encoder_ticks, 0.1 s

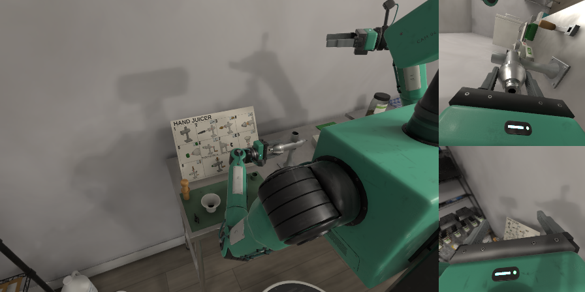R joints 61 48 -13 134 -105 66 28, 496 -169 617, 67 73 -10, 73 -68 -5, 110. L joints 21 5 -26 84 -82 65 -164, 564 -90 146, -1 -100 0, -7 0 -100, 58. Torso joints 766. Base. Camera -122 471 796, 74 -29 -60, -37 -93 -1
2741,2589,1895,3572,851,2800,2371,110,2287,2104,1750,3007,1119,2789,183,58,766,0,0,2048

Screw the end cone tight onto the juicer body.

2741,2589,1895,3572,851,2800,2371,110,2287,2105,1749,3009,1117,2788,185,45,766,0,0,2048
